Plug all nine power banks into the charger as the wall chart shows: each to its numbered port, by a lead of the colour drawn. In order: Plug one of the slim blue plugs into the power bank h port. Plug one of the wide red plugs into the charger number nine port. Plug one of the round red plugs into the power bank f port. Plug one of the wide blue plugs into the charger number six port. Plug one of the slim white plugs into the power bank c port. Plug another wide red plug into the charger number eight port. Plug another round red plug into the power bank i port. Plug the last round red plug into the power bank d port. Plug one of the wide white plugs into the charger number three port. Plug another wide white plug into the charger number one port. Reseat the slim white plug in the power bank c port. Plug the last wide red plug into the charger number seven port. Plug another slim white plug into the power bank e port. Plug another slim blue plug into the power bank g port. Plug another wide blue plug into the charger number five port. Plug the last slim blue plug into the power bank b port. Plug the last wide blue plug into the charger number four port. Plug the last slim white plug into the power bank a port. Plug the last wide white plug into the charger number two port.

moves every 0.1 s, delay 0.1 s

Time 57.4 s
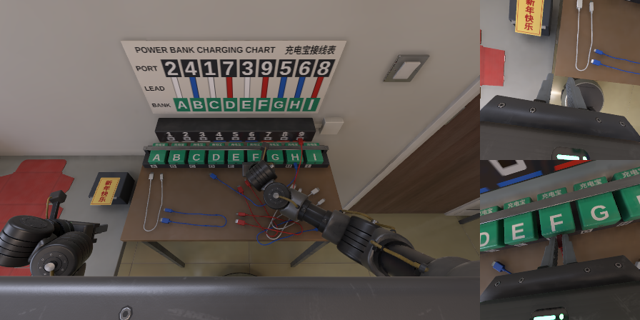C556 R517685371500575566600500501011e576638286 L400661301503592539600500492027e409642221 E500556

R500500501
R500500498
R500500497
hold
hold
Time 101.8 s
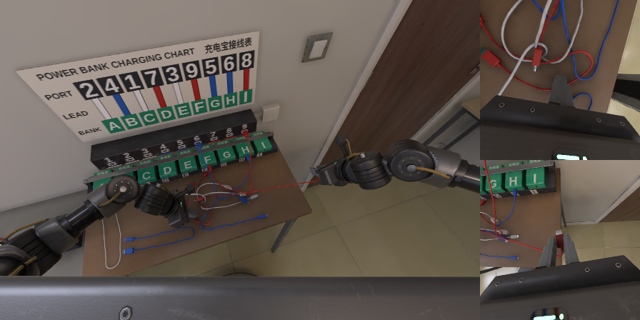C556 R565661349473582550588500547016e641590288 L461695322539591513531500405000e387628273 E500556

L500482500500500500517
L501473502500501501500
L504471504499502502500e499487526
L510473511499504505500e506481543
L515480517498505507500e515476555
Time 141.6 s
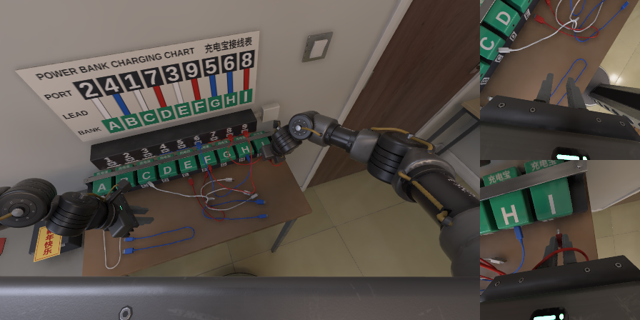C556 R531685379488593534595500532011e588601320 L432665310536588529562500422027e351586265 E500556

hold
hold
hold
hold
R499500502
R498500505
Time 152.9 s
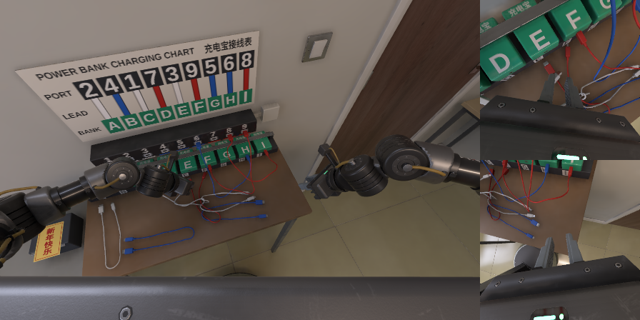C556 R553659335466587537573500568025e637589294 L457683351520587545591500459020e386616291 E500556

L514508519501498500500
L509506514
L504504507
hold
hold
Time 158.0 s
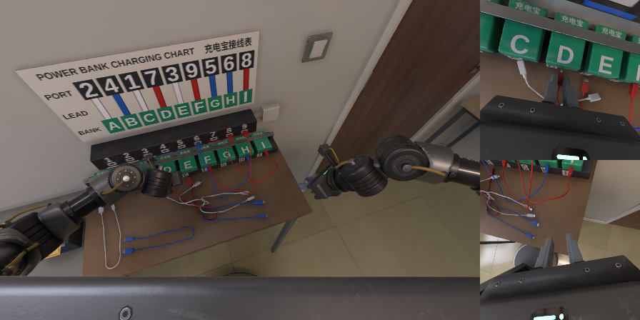C556 R553659335466586537573500569025e637589294 L434686352484586549595500531011e387624281 E500556

L497500508
L497500509e499495508
L496500510
L496500510
hold
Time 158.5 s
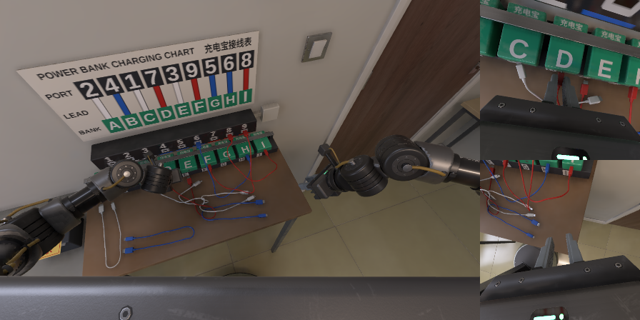C556 R553659336466586537573500569025e637589295 L433686355484586548595500531011e387623284 E500556

hold
L499500502
L500500499
L500500498
hold
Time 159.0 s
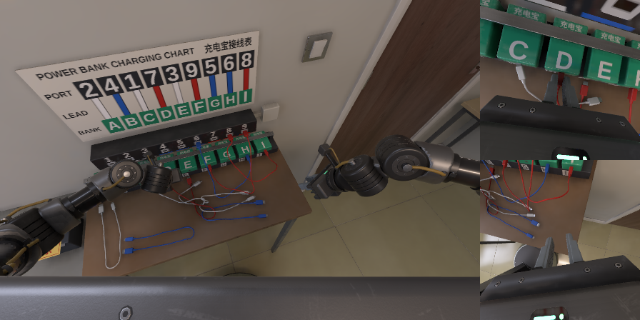C556 R553659335466587537573500569025e637589294 L434686354484586549595500532011e387623283 E500556

hold
hold
R496504501499496499489 L500500499500500500515
R491509502497491498500 L501499498500500500514
R485515504496487496500 L502495494
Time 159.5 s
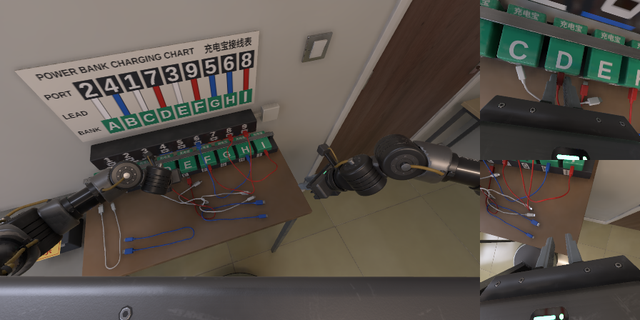C556 R552660336465587535571500571015e637589295 L433686354484586549595500531022e387623283 E500556

R482518505496484495500 L504490490
R479520506497482495500 L506487487499503499500
R480520506497481495500 L508486487499506499500
R479521506497482494500 L510490488499511499500
R479521507497482494500 L511494491499515499500e487491501
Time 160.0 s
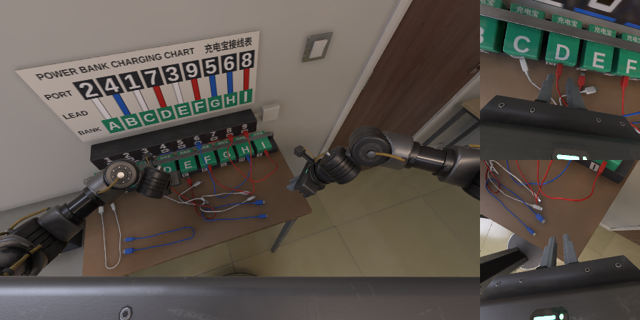C556 R543669338465591519548500588014e627592304 L436681349487586549597499526025e389627279 E500556

R479521507497481494500 L511497495499518499500
R479520508498481494500 L512498497499519498500
R478521507498481493500e461502523 L513499498498520498500
R479521506499482493500e460501522 L513498497498520498500
R478519506500485494500 L513499497498520498500
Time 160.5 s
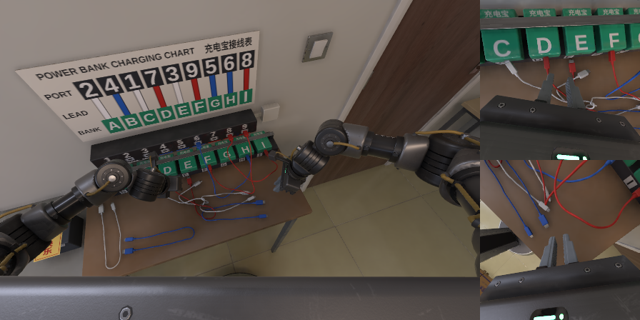C556 R533680342471596505517500598014e609595315 L442679346505587548600497495025e383622279 E500556

R478519504500488495500 L512499497498520498500
R476518503500492497500 L512498498498519498500
R476517502 L513499498498519498500
R479515501500499499500 L513502500497520498500
R484511500 L513505503497520498500
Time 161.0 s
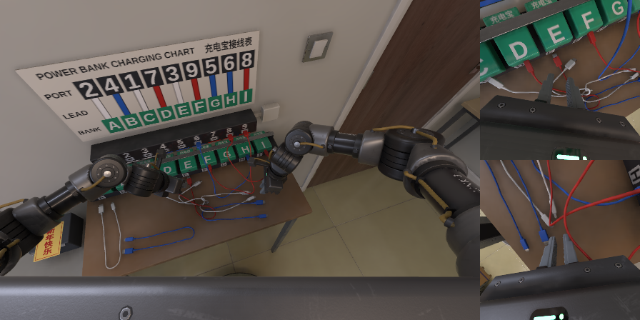C556 R520689344476597500502500600014e589599321 L449679345524589540591493460025e380618282 E500556

R491506500 L513509506497519498500
L513512508497519498500
R500500500 L513513510496519498500
L512514510496519498500
L511512509496516498500
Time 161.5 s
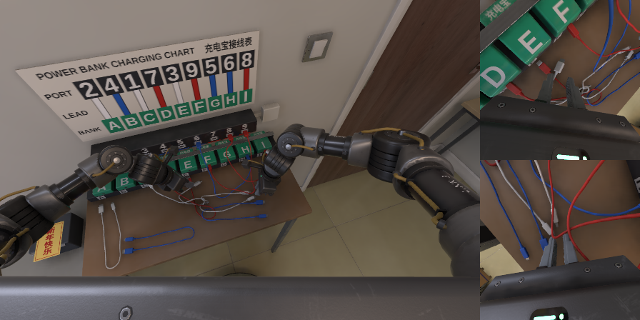C556 R518691344477597500502500600014e587600322 L455685349538589524573487433025e385617290 E500556

L508509507497512499500
L505505504
hold
L500500500500500500500
hold
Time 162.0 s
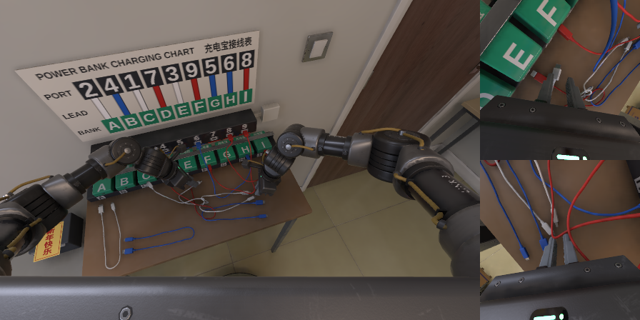C556 R518691344476597500502500600014e587600322 L458687351541590517565484426025e389616294 E500556

hold
R497505503500499500500 L500504502500502501500
R494510506 L501508504500505501500
R493513505 L501510505500506502500
R494511503 L501509505500505502500
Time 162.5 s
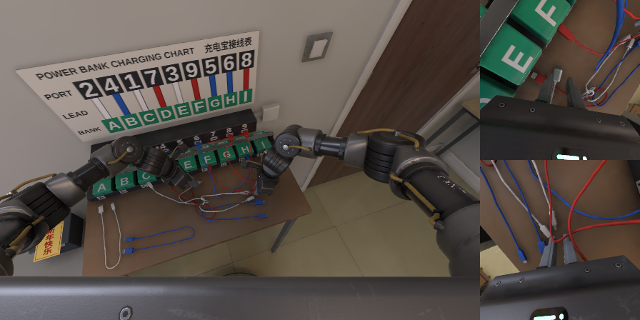C556 R516693345476597500501500600014e584601322 L458689352541590515562485423025e390616295 E500556

R496508498 L502509503500503501500
R495503494 L504509502
R493501493 L503507500
R491501495 L502505500
R493501498
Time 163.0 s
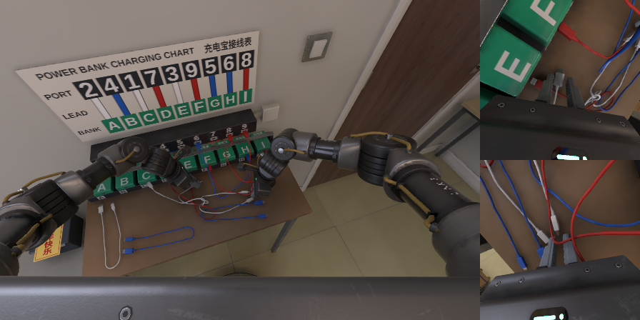C556 R513695344476597500501500600014e581603321 L459694354540591514560486421025e393617297 E500556

hold
hold
R499501500500500501486 L501500500500500500492
hold
R499501500
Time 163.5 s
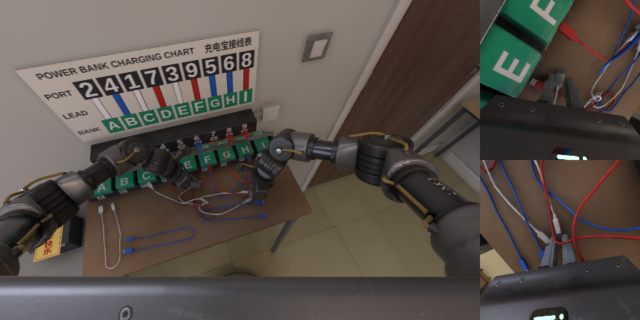C556 R512696343476597500501500600004e580603321 L459694354540590514560486421019e394617297 E500556

hold
L500501500501500501500
L500502500504500503500
L500503499506500505500
L501504498508500505500
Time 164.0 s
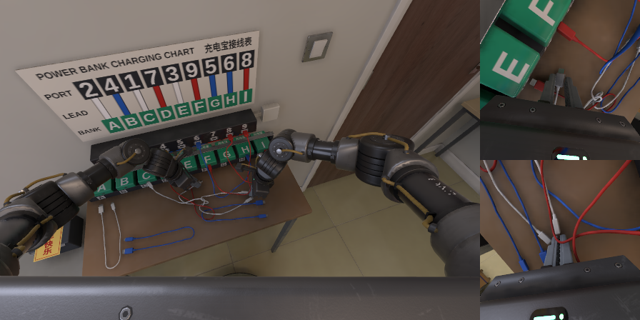C556 R512696343476597500501500600003e580603321 L459694354537591518560491420019e393618296 E500556

L501504498507500505500
L500503498505500504500
L500502499
hold
L500502500499500500491
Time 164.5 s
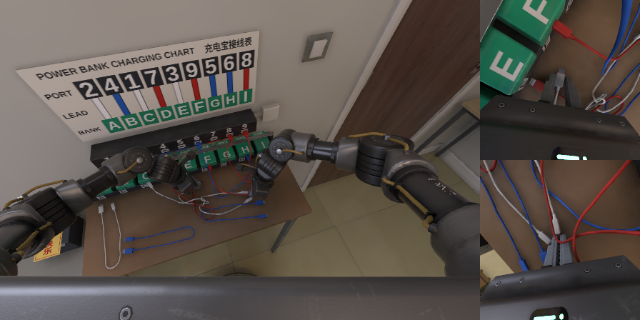C556 R512696343476597500501500600003e581603321 L459695353532591525560501420019e393619294 E500556

L500501500499500500491
L500501500500500500491
hold
hold
hold
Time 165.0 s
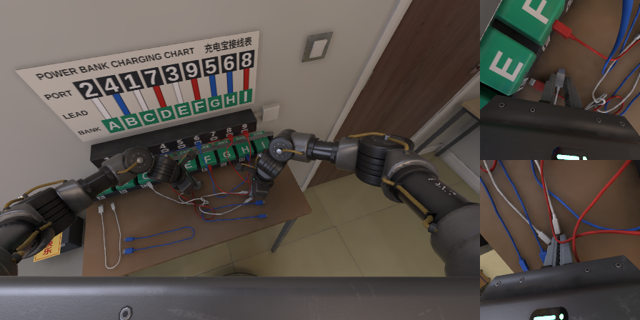C556 R512696343476597500501500600003e581603321 L460695353532591525560501420018e393619294 E500556

L500501500499500500515
L500501500499500500505
hold
hold
L500499500502500496500
L500497501504500490500
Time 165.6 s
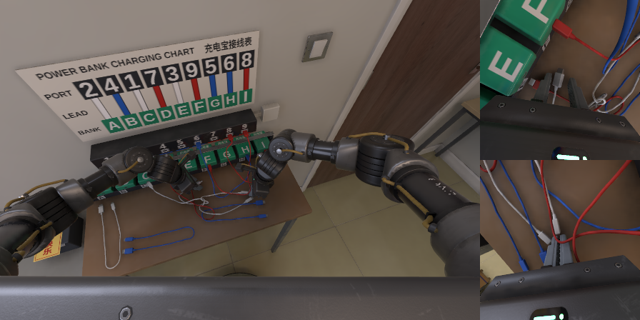C556 R512696343476597500501500600003e581603321 L460695353532591524560500420033e393619294 E500556

L499496501506500485500
L500495502507499482500
L500496502506499485500
hold
hold
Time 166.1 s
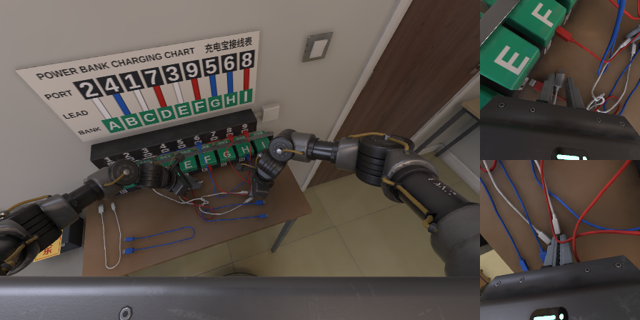C556 R513696344476597500501500600003e581603321 L460693354552579532560493420023e387621285 E500556

L501500500
hold
hold
hold
L500501499499500498500
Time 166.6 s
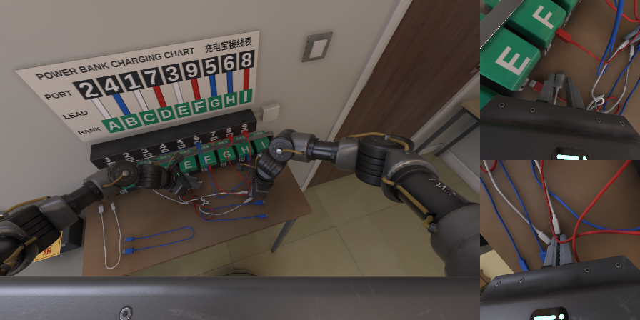C556 R512696343476597500501500600003e581603321 L460693354552579533560493420023e386621284 E500556

L500501499499500497494
hold
L500500500500500499500
hold
hold
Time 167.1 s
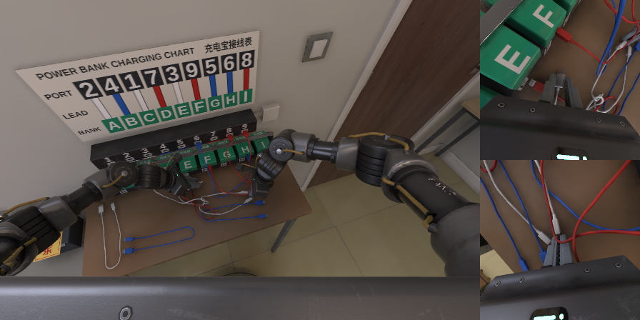C556 R512696343476597500501500600003e581603321 L460694354555577532560491420018e386622284 E500556

L501502499502500502500
L501503498504500503500
L502504496505500505500e498501496
L502505496504500505500e499501496
L502504497
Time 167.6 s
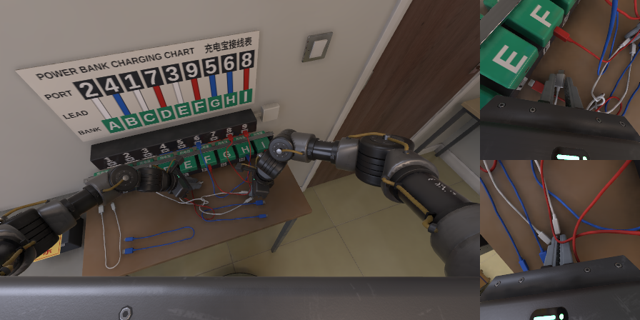C556 R512696344476597500501500600003e581603321 L460694353550578537560499420019e385622282 E500556

hold
hold
L501502498500500500491
L500502498500500500491
L500502498500501500491
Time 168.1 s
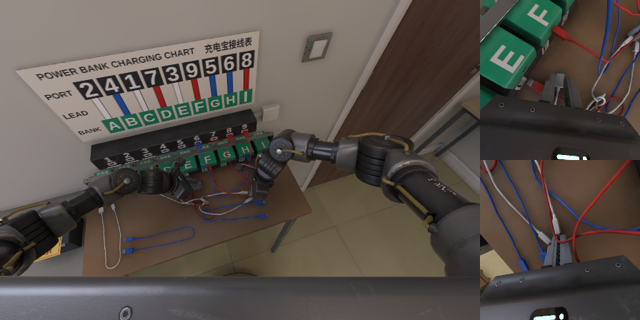C556 R512696343476597500501500600003e581603321 L460695353550578538560500420019e385622281 E500556

L500502499
hold
hold
L501496497
L502489495499499500500
L503480494500496500500
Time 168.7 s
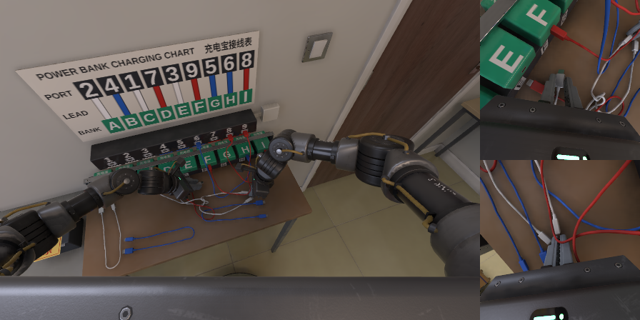C556 R512696343476597500501500600003e581603321 L460694352550578537560500420018e385622281 E500556

L502475493500493500500
L500473494500489500500
L497474496500484500500
L496474498500481500500
L496475498500479500500
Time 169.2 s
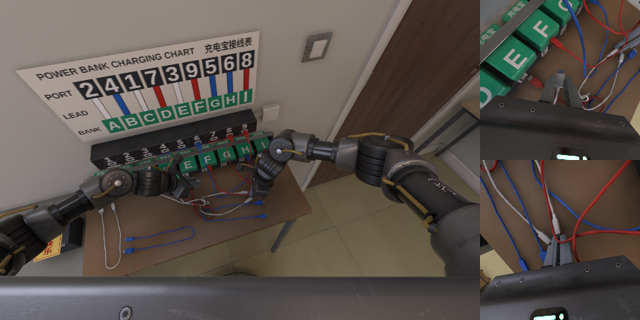C556 R512696343476597500501500600003e581603321 L461683349544578544571500429018e381621278 E500556

L495475499501479500500
L495476499501479500500
L492479498501479501500
L488483497501479502500
L480490494502480505500e502503496
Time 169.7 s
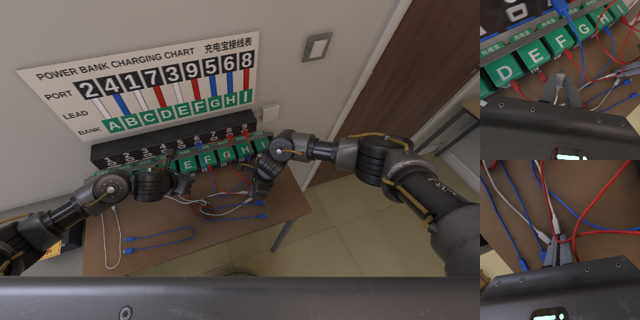C556 R512696343476597500501500600003e581603321 L457670348523578558592501462018e382624275 E500556

L474495493502481508500e499502494
L469498492502481510500e495497497
L468499491501481510500
L466500491501481511500
L466502491500482511500
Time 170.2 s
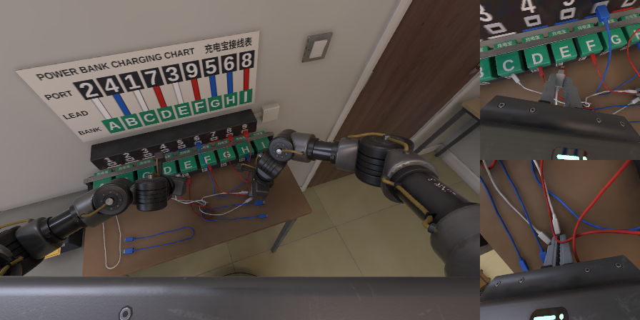C556 R512696344476597500501500600003e581603321 L444668344493577563599515493018e380622274 E500556

L462503491500484512500
L461505490499486513500
L460504490499488513500
L463504491498490511500
L468504492498493509500
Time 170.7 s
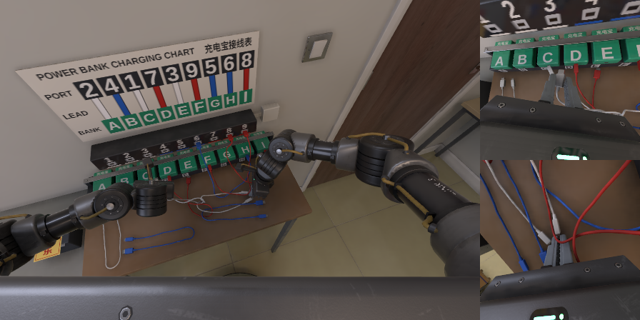C556 R512696343476597500501500600003e581603321 L425670340462573557592534517018e377619274 E500556

L474503493498495507500
L480502495498497505500
L485501496499498504500
L491500498
hold
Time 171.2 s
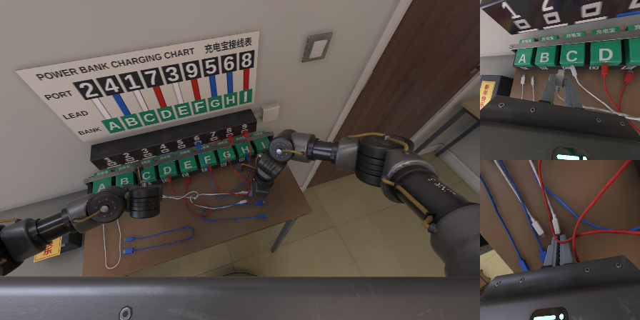C556 R512696343476597500501500600003e581603321 L415671337452570553588543522018e375618272 E500556

hold
hold
L496497500
L491494501500499501500
L485491502
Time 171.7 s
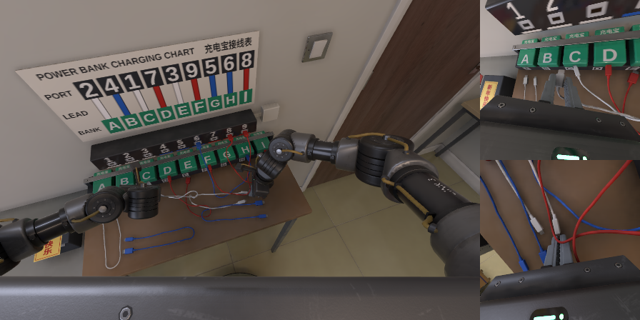C556 R512696343475597500501500600003e580603321 L413670337451570552587544523018e373617272 E500556

L481489502500498501500
L480487503
L482488502500498500500
L484489502
L488492502
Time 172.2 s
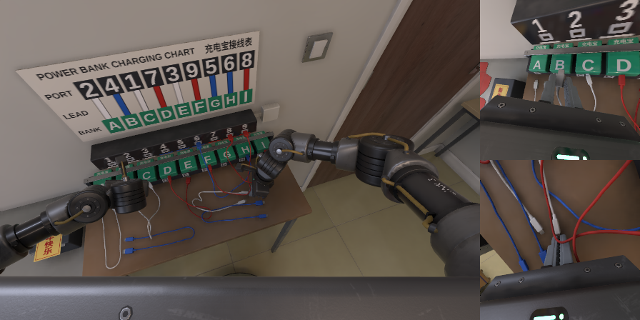C556 R512696343476597500501500600003e581603321 L405665338450570551586544525018e370616267 E500556

L493495502
hold
hold
hold
hold
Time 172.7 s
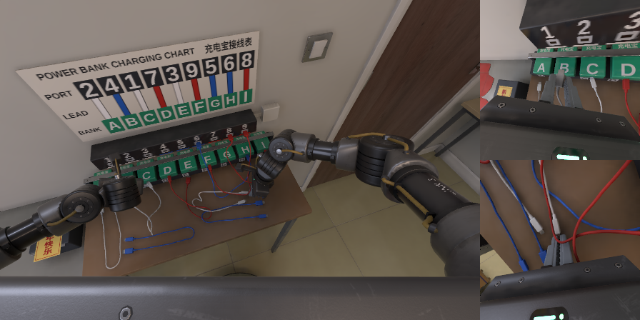C556 R512696343476597500501500600003e581603321 L402663338449570551586544525018e368615265 E500556

hold
hold
hold
hold
hold
L494497504500499500500
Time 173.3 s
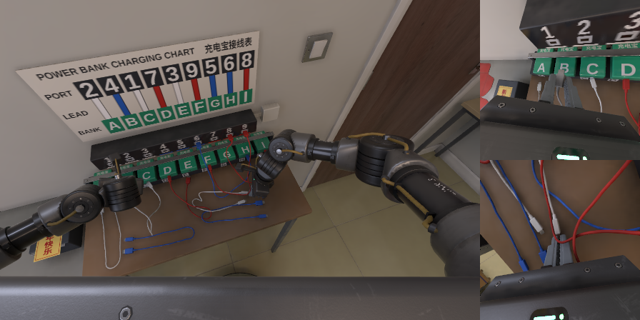C556 R512696343476597500501500600003e581603321 L402663338449570551586544525018e368615265 E500556

L488493508499498500500
L483491513499497500500
L484491515500497500500
L487492516
L491495514
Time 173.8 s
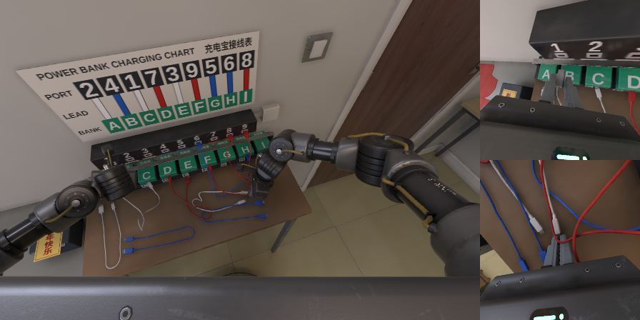C556 R512696344476597500501500600003e581603321 L396660343448570548585544528018e370617262 E500556

L495498508
hold
hold
hold
hold
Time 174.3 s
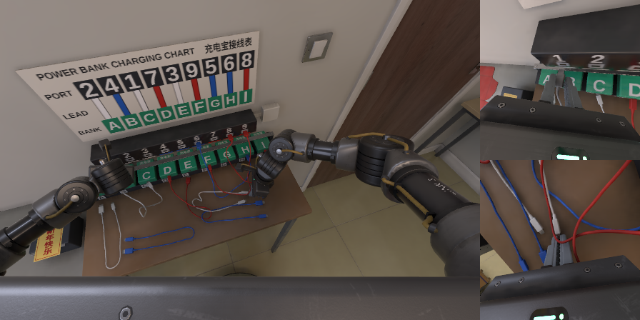C556 R512696343476597500501500600003e581603321 L394659346448570549585544528018e370618263 E500556

hold
hold
L499500503499500501500
L498500506
L498500507499499501500
L499500506
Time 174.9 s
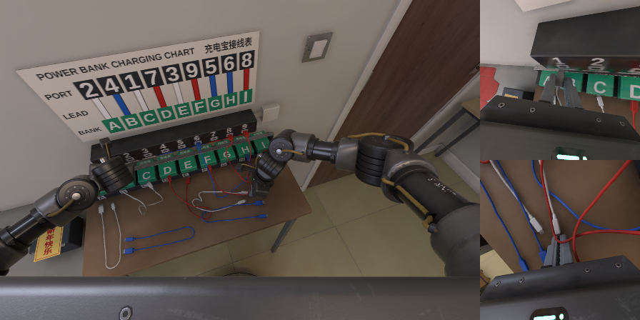C556 R512696343476597500501500600003e581603321 L393659348447570548585545528018e371618263 E500556

L499499505
L498500505
L498500507
L497500509
L497500510
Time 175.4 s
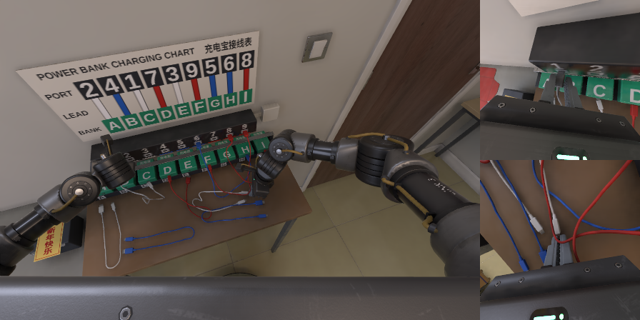C556 R512696344476597500501500600003e580603321 L393659350446570547584546528018e372620265 E500556

L497500510
L497500508
L498500505
L499500501
L500500497
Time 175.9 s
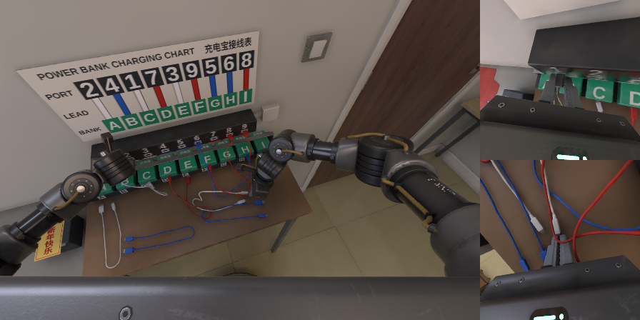C556 R512696344476597500501500600003e580603322 L392659352446570546584546528018e374621266 E500556

L501500496
hold
hold
hold
hold
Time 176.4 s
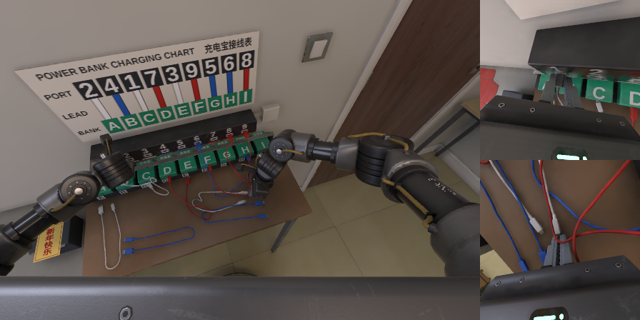C556 R512696343476597500501500600003e581603321 L393659350446570548584546528018e372619265 E500556

hold
hold
hold
hold
hold
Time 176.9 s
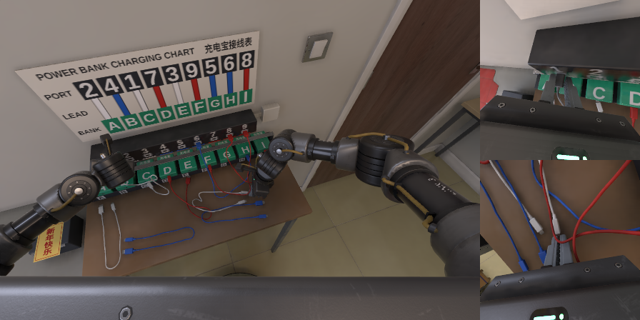C556 R512696343476597500501500600003e581603321 L393659350446570548584546528018e372619265 E500556

hold
hold
hold
hold
hold
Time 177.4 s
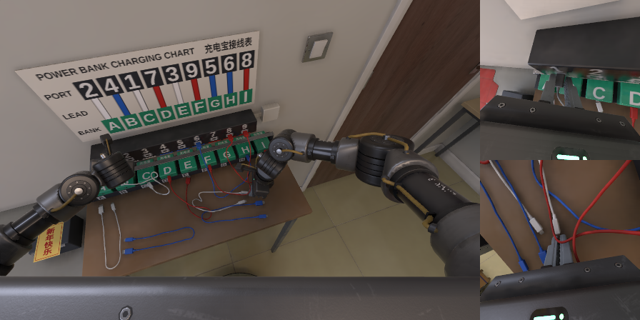C556 R512696343476597500501500600003e581603321 L393659350446570548584546528018e372619265 E500556

hold
hold
hold
hold
hold
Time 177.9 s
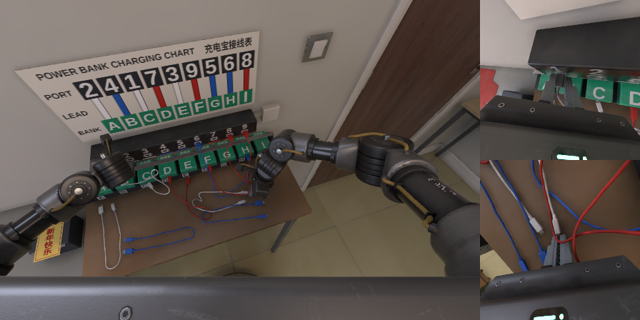C556 R512696343476597500501500600003e581603321 L393659350446570548584546528018e372619265 E500556

hold
hold
hold
hold
hold
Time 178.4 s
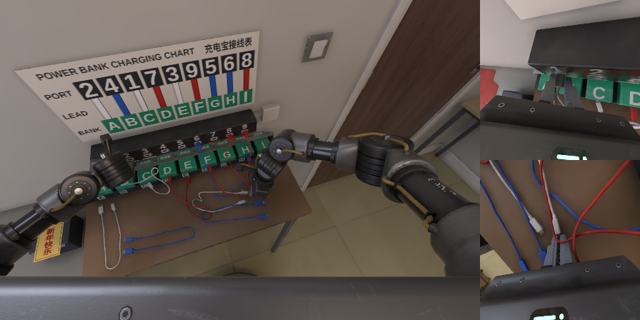C556 R512696343476597500501500600003e581603321 L393659350446570548584546528018e372619265 E500556

hold
hold
hold
hold
hold
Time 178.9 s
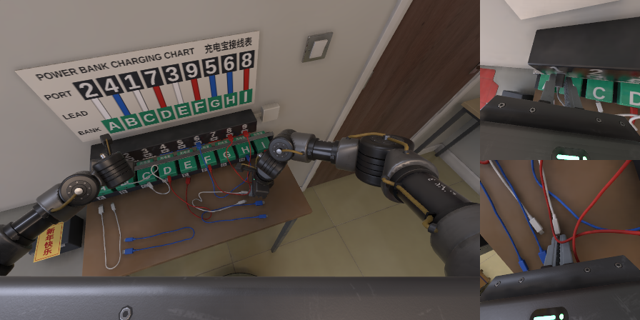C556 R512696343476597500501500600003e581603321 L393659350446570548584546528018e372619265 E500556

hold
hold
hold
hold
hold
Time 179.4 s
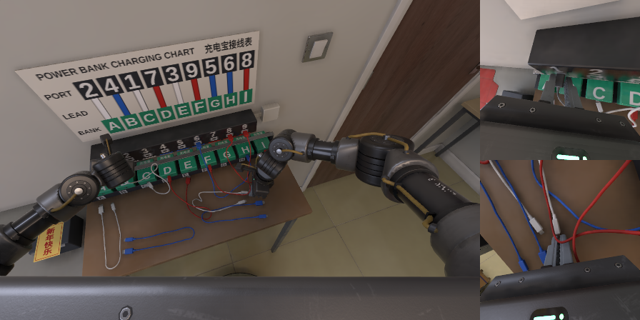C556 R512696343476597500501500600003e581603321 L393659350446570548584546528018e372619265 E500556

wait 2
R501497498 L501500497499500500515
R502494495 L501499496499500500511
R503492490 L504496491
R504492484 L509491484
R505493478 L514489475501500498500
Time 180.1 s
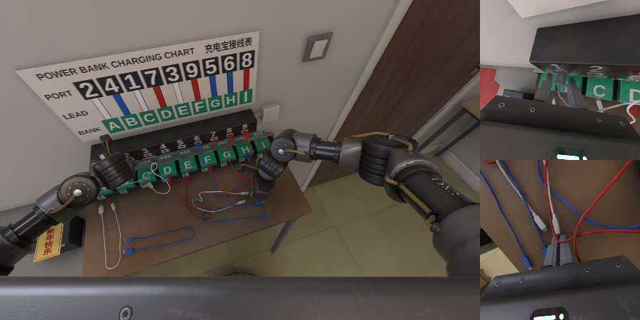C556 R513693340476597500501500600003e584603320 L394658348447570548585546528029e372619263 E500556

R504494475500499500500 L519491467503500495500
R501492474500496500500 L523496457504500491500
R495487476500494500500e502495503 L526500453505500489500
R490480480500491500500 L528507456505499487497
R486476484500490500500 L529515466506498486500
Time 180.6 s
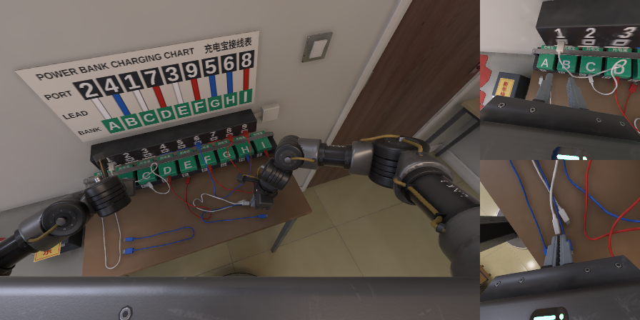C556 R513689330476597499496500600003e587603320 L404655330455573552589533530029e367617256 E500556

R486478488499491500500 L530527482505495485500
R489483491499493499500 L531536497504493486500
R494490495 L530541511503492487500
R498496498500498500500 L524540518503492488500
L514532524503493491500
